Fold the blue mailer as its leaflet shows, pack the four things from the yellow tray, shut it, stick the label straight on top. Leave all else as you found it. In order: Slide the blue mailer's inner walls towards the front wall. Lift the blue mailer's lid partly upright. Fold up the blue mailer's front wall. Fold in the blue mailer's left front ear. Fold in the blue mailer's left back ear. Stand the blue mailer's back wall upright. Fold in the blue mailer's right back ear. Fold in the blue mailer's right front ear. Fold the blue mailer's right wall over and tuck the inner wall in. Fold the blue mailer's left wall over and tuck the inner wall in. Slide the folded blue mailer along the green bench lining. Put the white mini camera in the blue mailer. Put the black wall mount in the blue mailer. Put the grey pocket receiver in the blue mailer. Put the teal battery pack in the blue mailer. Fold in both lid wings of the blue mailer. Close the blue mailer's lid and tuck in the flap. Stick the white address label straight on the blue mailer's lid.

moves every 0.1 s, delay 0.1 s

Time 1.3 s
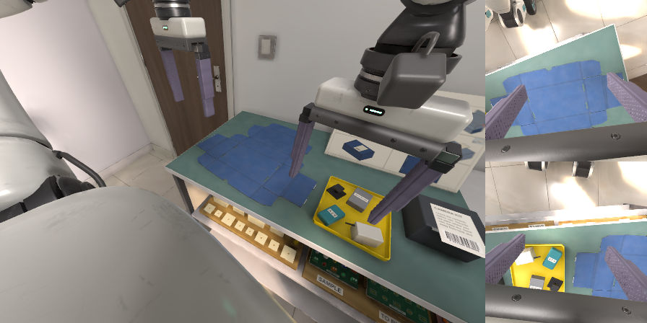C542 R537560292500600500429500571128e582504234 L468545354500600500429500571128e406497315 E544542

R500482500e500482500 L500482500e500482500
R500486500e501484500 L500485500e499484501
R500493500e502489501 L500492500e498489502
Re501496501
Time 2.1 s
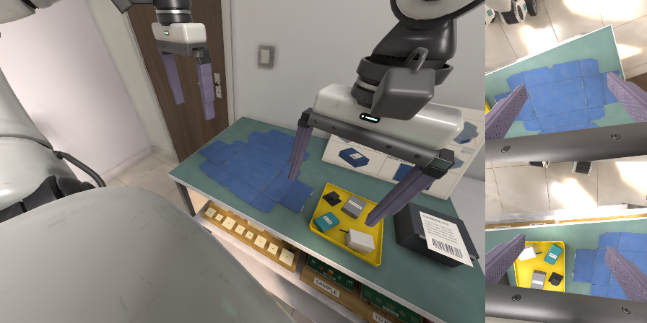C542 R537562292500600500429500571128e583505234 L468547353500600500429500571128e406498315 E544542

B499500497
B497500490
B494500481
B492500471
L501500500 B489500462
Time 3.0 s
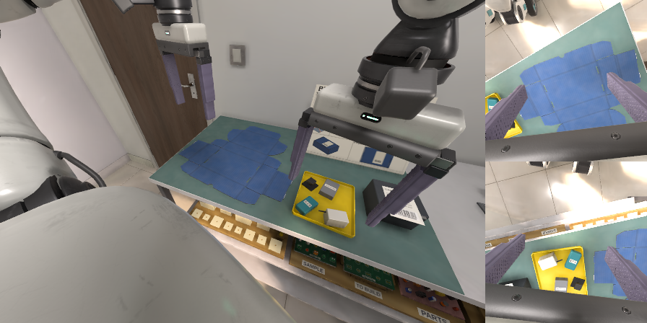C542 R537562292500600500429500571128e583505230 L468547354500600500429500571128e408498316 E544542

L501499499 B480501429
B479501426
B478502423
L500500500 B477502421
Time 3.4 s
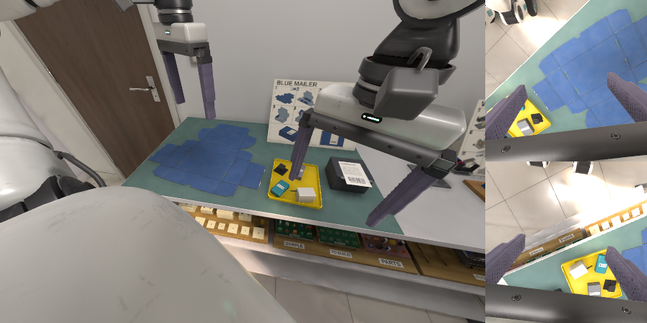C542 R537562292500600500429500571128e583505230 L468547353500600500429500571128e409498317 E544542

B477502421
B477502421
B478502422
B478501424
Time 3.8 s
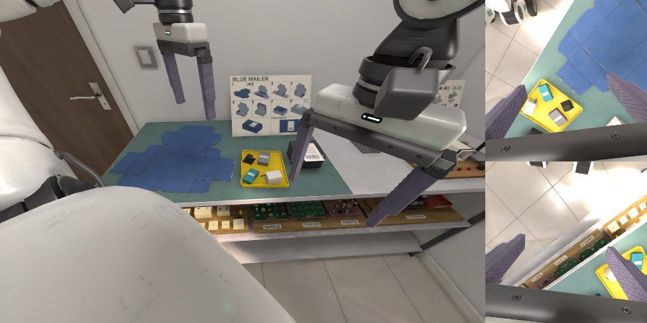C542 R537562292500600500429500571128e583505230 L468547353500600500429500571128e409498317 E544542

B479501428
B481501433
B483501438
B484501444
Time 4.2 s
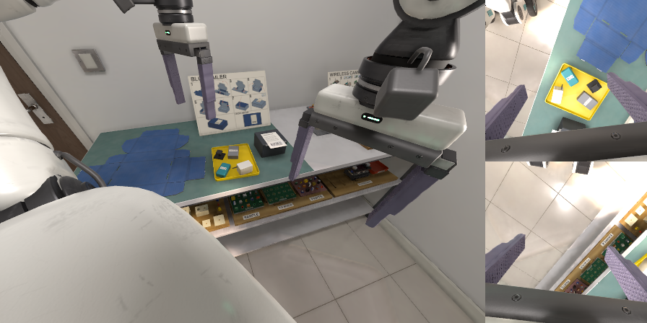C542 R537562292500600500429500571128e583505231 L468547353500600500429500571128e408498317 E544542

B486501451
L499500500 B488500459
B491500468
B493500477
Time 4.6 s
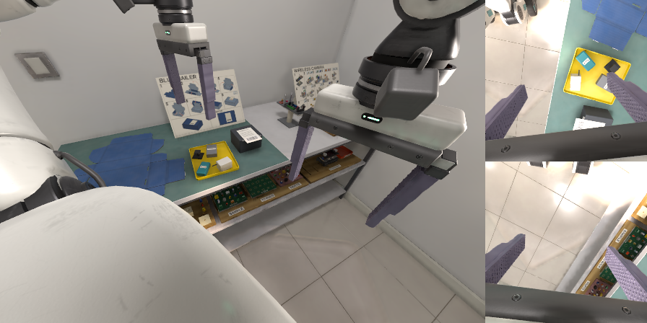C542 R537562292500600500429500571128e583505232 L468547353500600500429500571128e407498316 E544542

R499500501 B496500485
L498500500 B498500495
B494500506
B486500519
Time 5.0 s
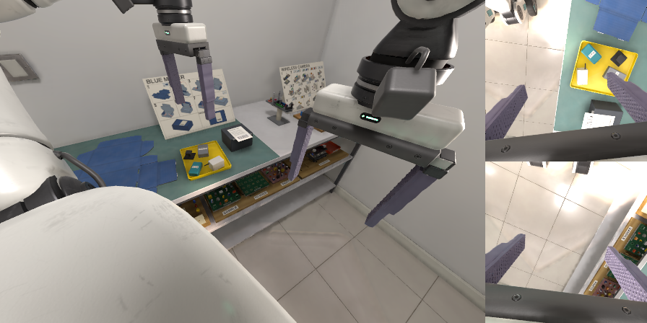C542 R537562292500600500429500571128e583505234 L468547353500600500429500571128e406498315 E544542

B476499532
R497499499 B466499544
L498499499 B458498554
B451497563
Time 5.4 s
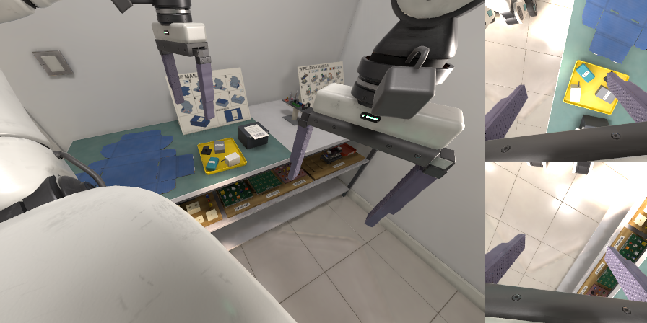C542 R537562292500600500429500571128e580505234 L468547353500600500429500571128e401498311 E544542

B447497569
L499499499 B444497572
L499500499 B444496574
R500500500 B445496573
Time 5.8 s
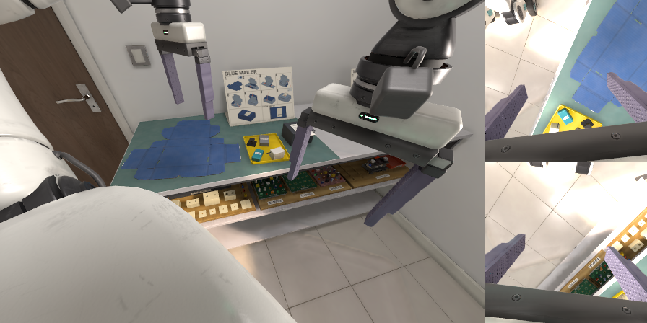C542 R537562292500600500429500571128e580505234 L467547353500600500429500571128e401499310 E544542

B447496569
B451497563
B458498555
L502500501 B466498546
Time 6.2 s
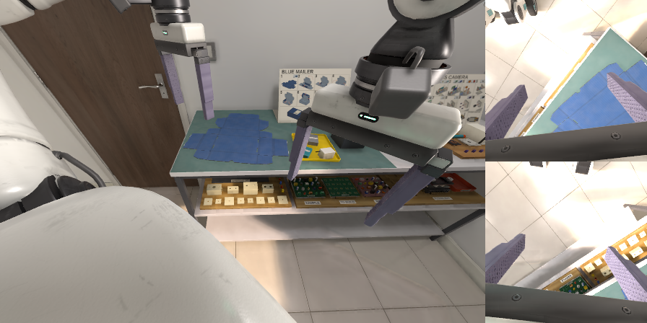C542 R537562293500600500429500571128e581505235 L467547353501600500429500571128e402499312 E544542

B475499534
R502500500 B484500521
L502500501 B494500509
R502501500 B504500508
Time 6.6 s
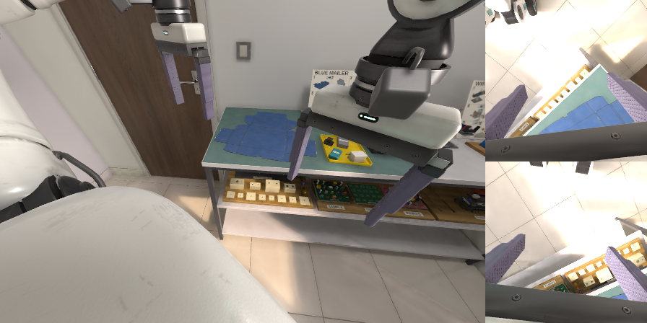C542 R537561292500600500429500571128e583505234 L468547354501600500429500571128e406499315 E544542

B512500517
R501501502 B520501531
B527501543
R499500501 L499501501 B533502554
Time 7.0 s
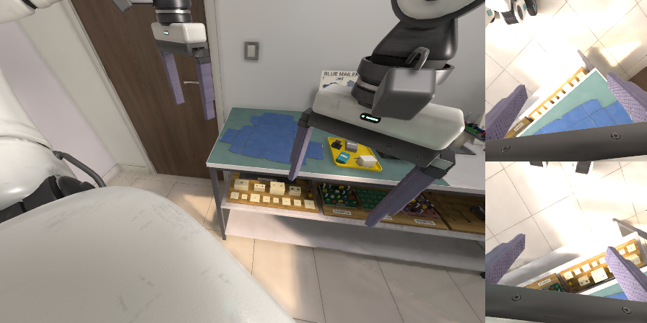C542 R537562293500600500429500571128e584505237 L468547354500600500429500571128e405499315 E544542

B538502562
B543502568
B545503572
L500500500 B546504575
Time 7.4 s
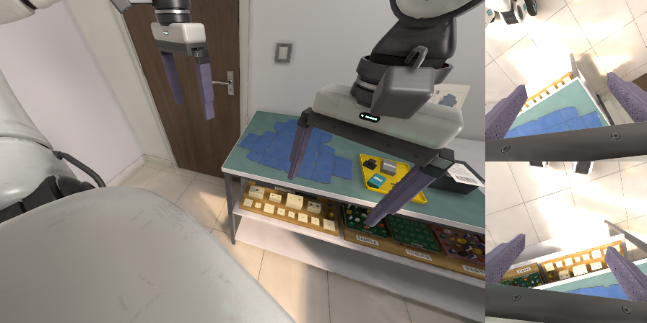C542 R537561292500600500429500571128e584505239 L468547353500600500429500571128e404499315 E544542

R499500501 B546503574
B544503571
B541503565
B536502558
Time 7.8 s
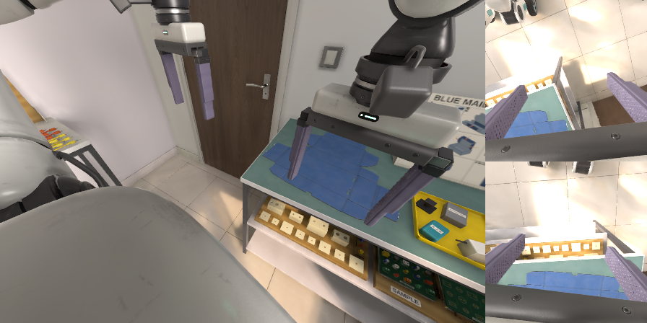C542 R537562293500600500429500571128e583505238 L467547353500600500429500571128e404499315 E544542

B530501549
R500500499 B523501538
B516501526
R500500499 L500500500 B508500513
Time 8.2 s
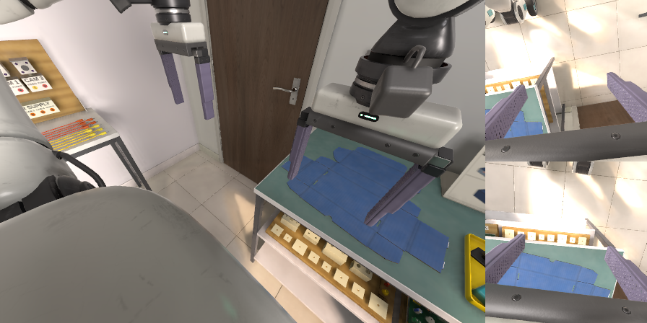C542 R537562292500600500429500571128e583505235 L467547353500600500429500571128e405499315 E544542

L501500500
R501499498
hold
hold
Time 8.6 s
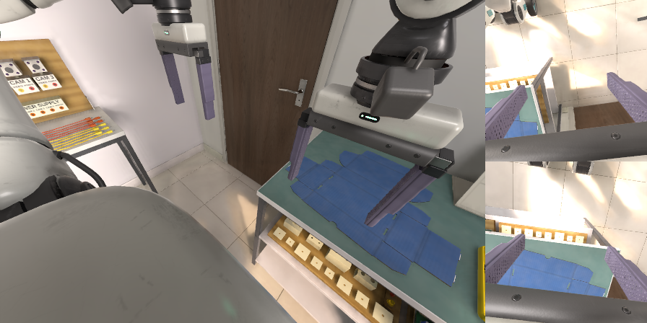C542 R537561292500600500429500571128e583505234 L468547354500600500429500571128e406498315 E544542

hold
E491501
E469504
E437507
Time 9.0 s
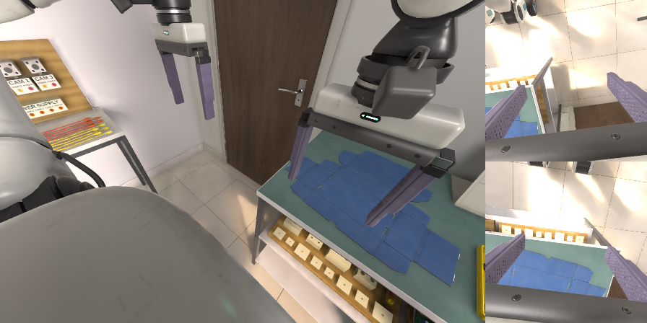C542 R537561293500600500429500570128e583505234 L467547353500600500429500570128e405498315 E543542

E404511
E378514
E363516
E362517
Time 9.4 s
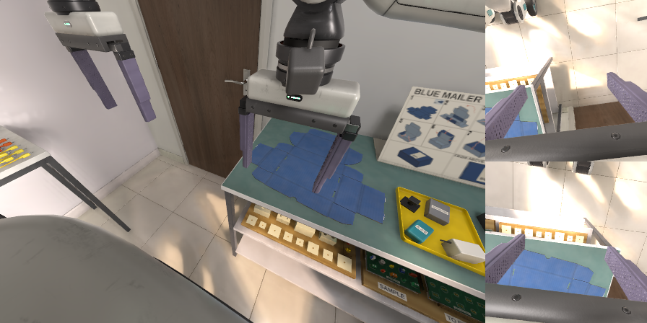C545 R506560304500600500406500534128e572504270 L417546330500600500406500534128e377497269 E518544

E373515
E396512
E429508
hold
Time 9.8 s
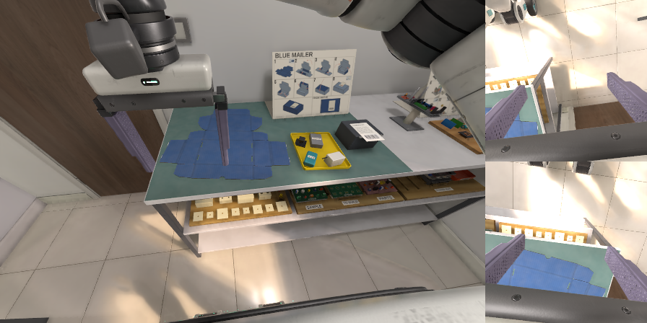C548 R466559298500600500402500481128e540503303 L377544275500600500402500481128e373496203 E488548

hold
hold
hold
hold
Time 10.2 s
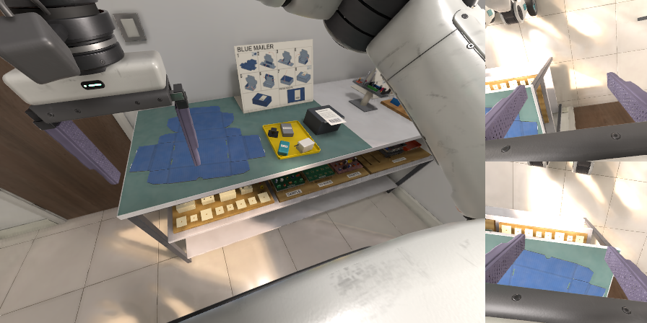C549 R460559295500600500404500473128e534503307 L373544265500600500404500473128e376496192 E483549

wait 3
R498500502501498501500
R494501504503496502500e500497498
R490501507505493504500e500493497
R485501511507489505500e501492496
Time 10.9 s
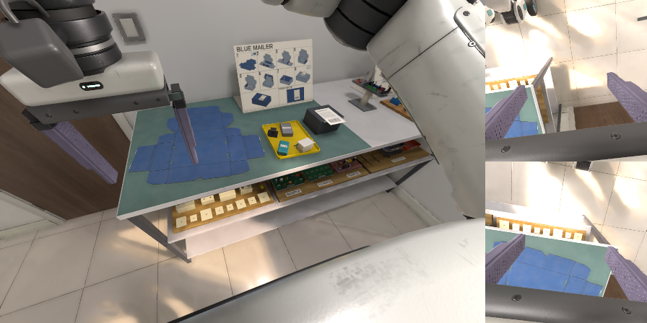C549 R458559297497600504406498467128e534501306 L373544265500600500404500473128e376496192 E483549

R482500514510486507500e501489494
R478499517513482508500e502487493
R475496520515479508500e502486492
R472493522517476507500e502485491
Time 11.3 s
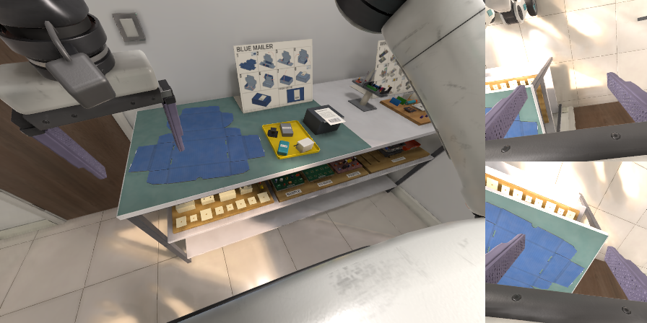C549 R449559305483597520418498442128e534496303 L373544265500600500404500473128e376496192 E483549

R469490523520472507500e503485491
R467487523522469508500e505485491
R465484521523466508500e507487492
R463481517524464508500e508490495
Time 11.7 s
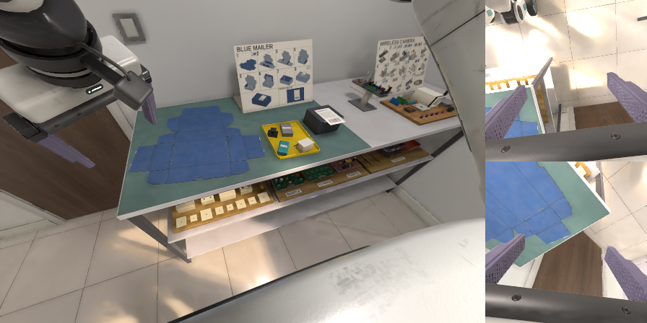C549 R434553315460584536453515413128e536490299 L373544265500600500404500472128e376496192 E483549

R462479511525462509500e509495500
R463478504524462510500e512500505
R466477498522464512500e514506509
R470476493520465515500e516511513
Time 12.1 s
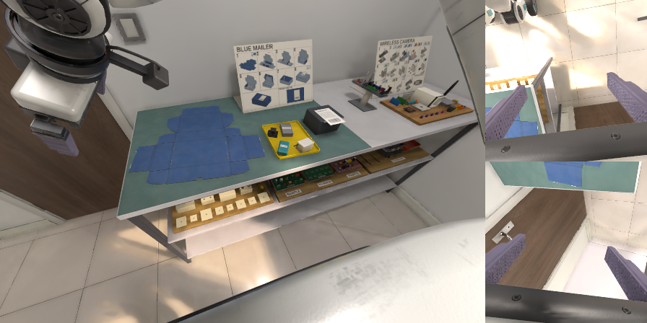C549 R418544318429563532500546411128e540490301 L373544265500600500404500473128e376496192 E483549

R476474491521467517500e518515516
R485474491524469518500e519518516
R494478491529470517500e519517514
R503486493537471514500
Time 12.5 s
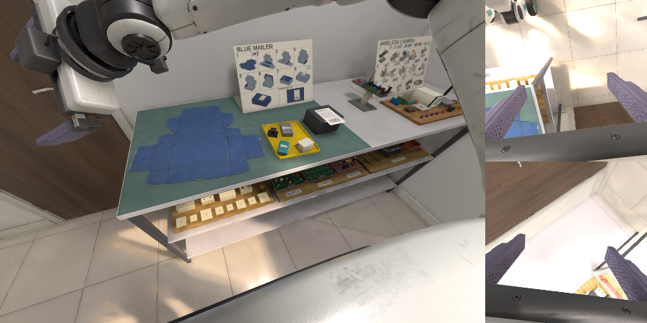C549 R411533314407535510523578442128e548496307 L373544265500600500404500473128e376496192 E483549

R512499494545472510500
R519514495549475504500
R523525497548478498500
R524530501545480495500
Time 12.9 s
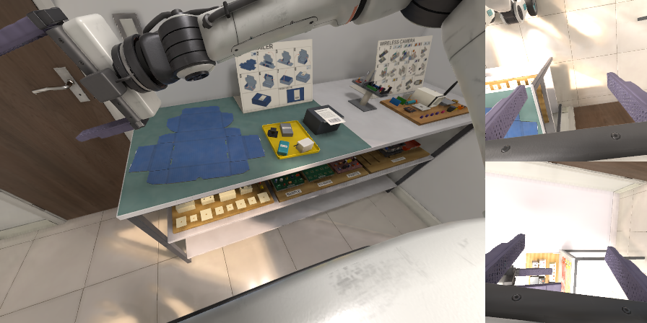C549 R417537312404528496527596508128e553497307 L373544265500600500404500473128e376496192 E483549

R526531505540482493500
R527531508535484492500
R527528510531486491500
R526524510526488491500
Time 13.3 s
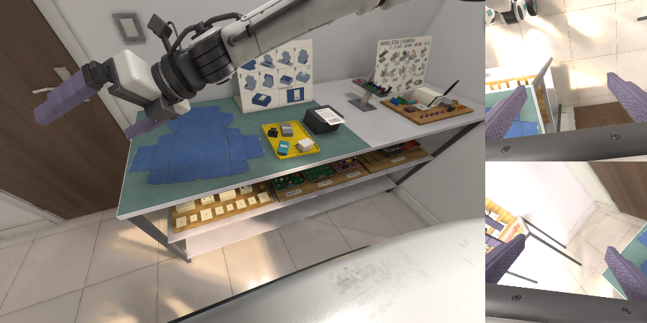C549 R430551315411545491526565571128e556490303 L373544265500600500404500473128e376496192 E483549

R523520508520490492500
R519516507515491494500
R514511506511494496500
R508506504506497497500
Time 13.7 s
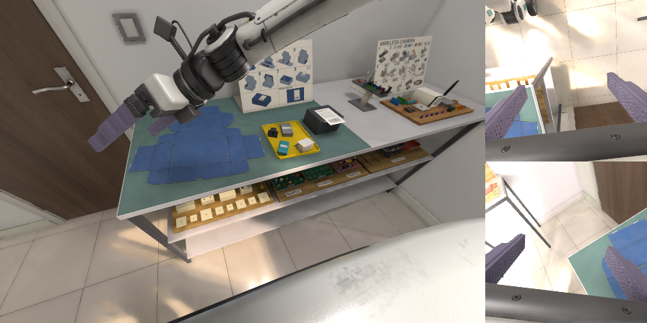C549 R439558318417555493521543588128e558487300 L373544265500600500404500473128e376496192 E483549

R503502502
Re496496497
R500500500500500500500
hold
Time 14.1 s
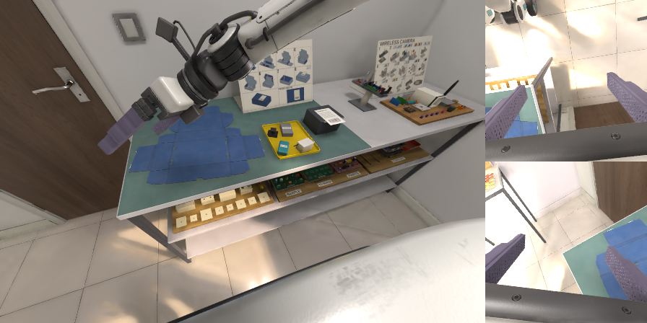C549 R440559318418557493520541589128e557485299 L373544265500600500404500473128e376496192 E483549

hold
L499500501
L496502504502502501500
L492504509504504501500
L487506515507506502500e498505499
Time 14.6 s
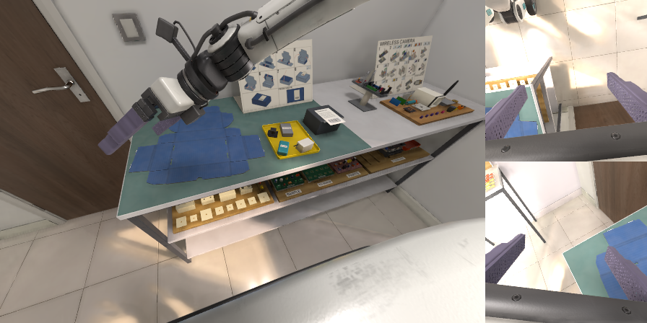C549 R440559318418557493520541589128e557485299 L372545266499600502403500475128e375497192 E483549

L482507520509509504500e497506498
L476508524511511506500e495509498
L471509529513513507500e494512498
L467509532514516510500e494514496
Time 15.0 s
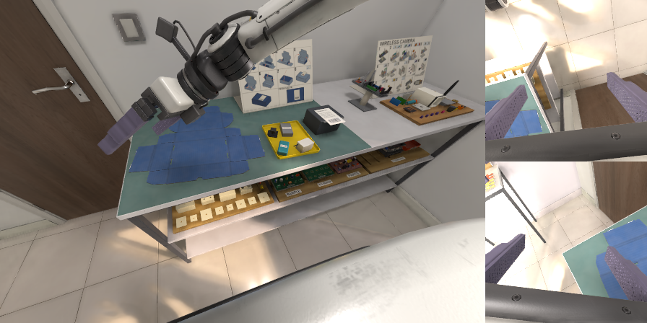C549 R440559318418557493520541589128e557485299 L363548276495598517401497489128e374500192 E483549

L462508534515518514500e493516497
L458506536515520517500e492519497
L455505537515521520500e492520497
L454503536514522524500e492522497
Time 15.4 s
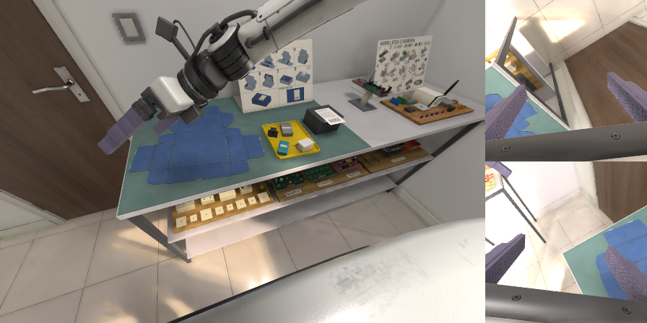C549 R440559318418557493520541589128e557485299 L349551289485591538403479511128e371505191 E483549

L454500535513524529500e492524497
L455497534512524532500e493525496
L459495532511524535500e493526498
L464494530508524539500e494527498
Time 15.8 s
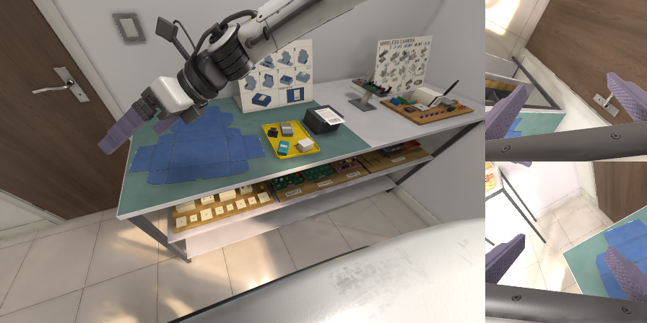C549 R440559318418557493521541589128e557485299 L327551307469568566434434536128e367518190 E483549

L471493528507523541500e495526499
L478493526505521543500e496527499
L487493524504520544500
L496495521504519544500
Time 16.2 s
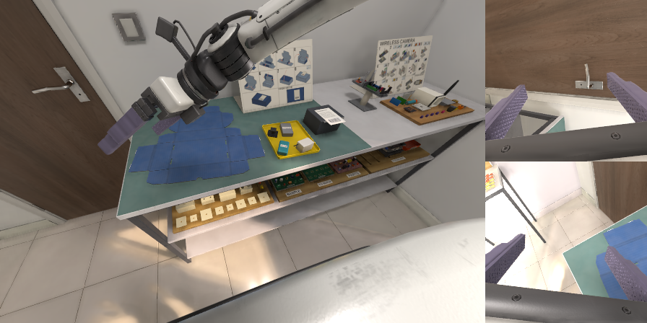C549 R440559318418557493521541589128e557485299 L316548319461538584499409540128e365529191 E483549

L502496518504517544500
L507500515504515541500
L508508510504512536500
L509515506504510530500
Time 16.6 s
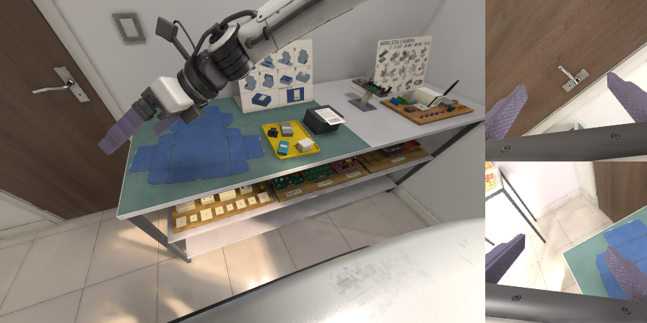C549 R440559318418557493521541589128e557485299 L317548325468511594557423529128e365537191 E483549

L512522503503510524500
L515526501503510519500
L518527500502510515500
L520529499501510513500
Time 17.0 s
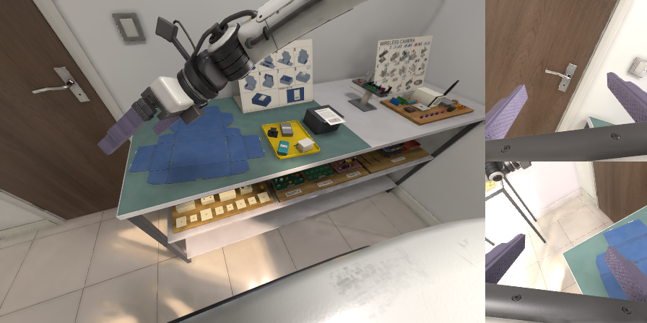C549 R440559318418557493520541589128e557485299 L323558327484494599588453512128e366550193 E483549

L520526499500510511500
L519523499499508508500
L516518499499506506500
L512514498500505504500
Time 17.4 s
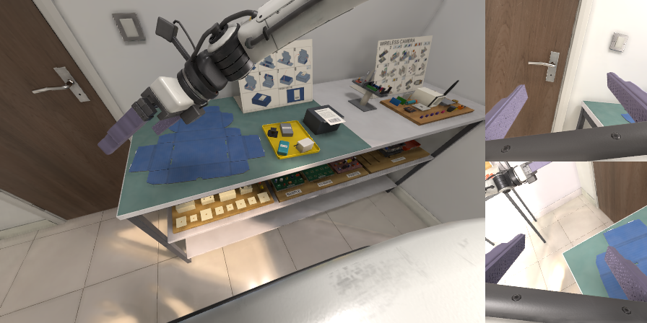C549 R440559318418557493521541589128e557485299 L332569326498493600595467499128e366555195 E483549

L506507499500503502500
L502503500
hold
hold
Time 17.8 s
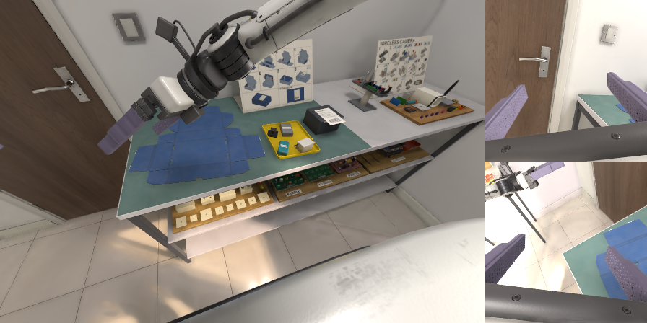C549 R440559318418557493520541589128e557485299 L334572326502493600595470496128e367556195 E483549

hold
R509507511504499496460 L509505508497503507460
R518514522507498492460 L518509516493506513460
R521516526508498491460 L521510519492507515460
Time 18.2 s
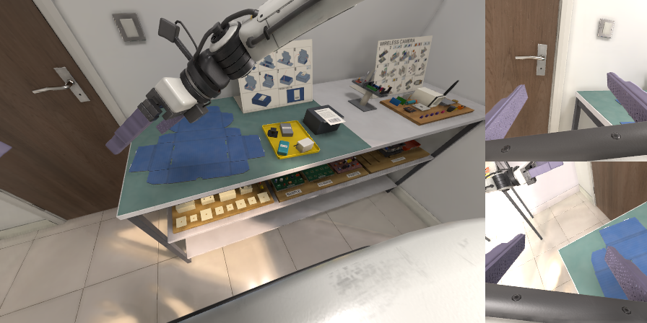C549 R444562323422562495521535591127e556484298 L339574329507498600598479492128e366556197 E483549

R521516526509498491500e498498498 L521511519492507516500
R521517526509498491460e500501501 L521512519492507516460
R521517526509499491460e500502502 L521511519492506515460
R521517526509499491460e501503503 L521511519492506515460
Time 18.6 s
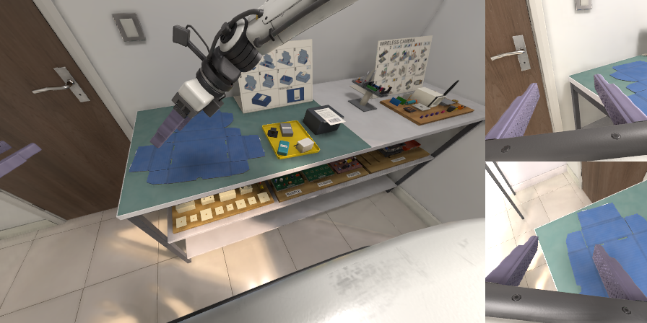C549 R454569334431572501522519596088e556484298 L348579338516512598599502484088e365555204 E483549

R521516526509498491460e501504504 L522511518493507515460
R522516526509498491460e501505504 L522512518492507515460
R522516526509498491460e501506505 L522512519492507516460
R521516526509498491460e500506505 L522511519492507516460
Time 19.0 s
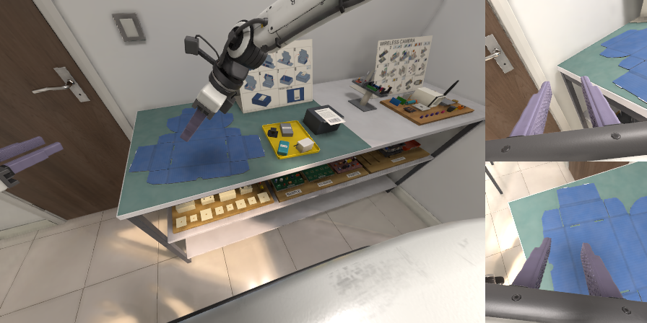C549 R464577345441581509521503598048e557486300 L358584346522527594593523472048e365553212 E483549

R520516526509499491460e499506505 L521512519492507515460
R521517525508499491460e500507506 L521512519492507515460
R521516525508498491468e500508506 L521512518492506516468
R521516525509498491500e500509506 L521511518492506516500
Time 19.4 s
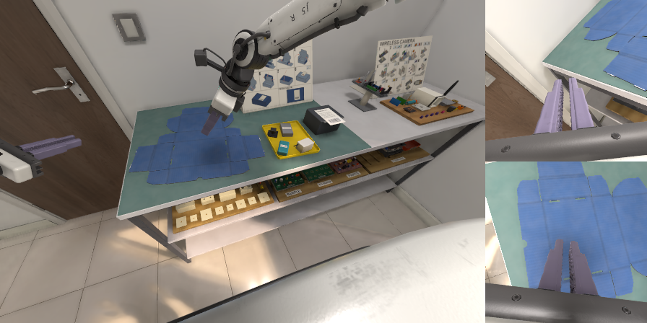C549 R472583355451586517518490598006e557489302 L366589353523541588584538461006e365551219 E483549

R521516526509498491500e500509506 L521511519492507515500
R521516526509498491500e498508506 L521512519492507515500
R522516526509499491500e498508506 L521512519492507516500
R522517525509499491500e499510506 L521512518492507516500
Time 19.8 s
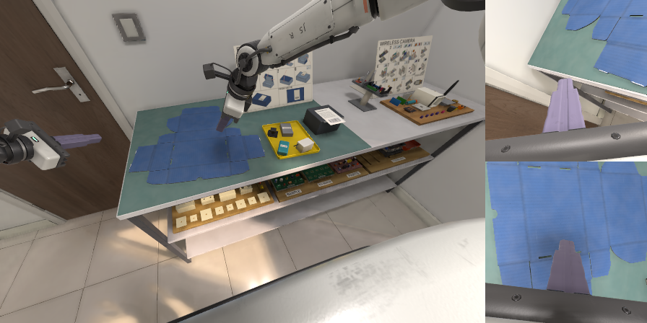C549 R483591368464589529512474596000e557494306 L377595362520557579565553446000e368545234 E483549

R521516526509498491500e499512507 L520512518493506516500
R521516526509498491500e499512507 L520513518493506516500
R521516526509498491500e499513507 L521513519492506515500
R521516525509498491500e499513507 L521513519492506515500
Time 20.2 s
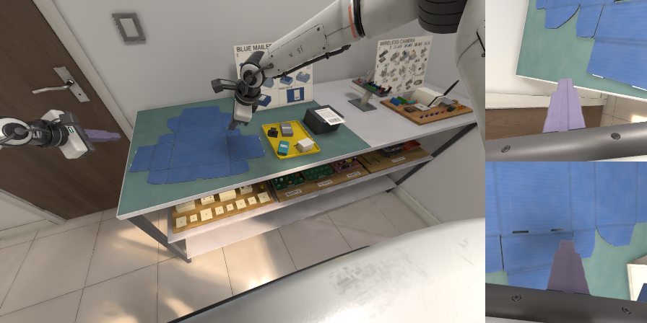C549 R493598379476589540504460592000e557500309 L387600370512569571546560434000e375542248 E483549

R521516525509498491500e499514507 L520513518492507516500
R521516526509498491500e499515507 L520514518492507516500
R521516526509498491500e498516507 L520514518493506515500
R521516526509499491500e499518507 L521514518493506515500
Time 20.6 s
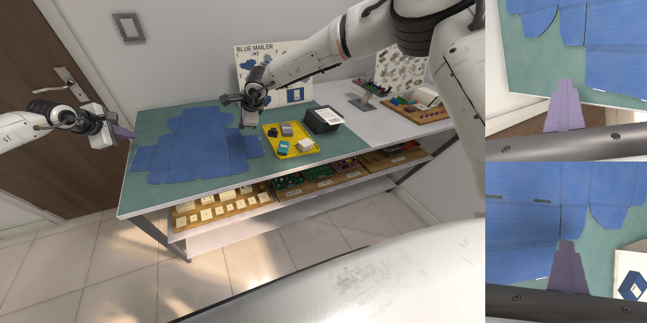C549 R501605389485586549496450587000e557505312 L395605377502578563526560425000e383540259 E483549

R520515524509499492500e500518507 L519513517493506515500
R512509515506499495500 L512507510496504509500
L504502503
L499500499500500500500
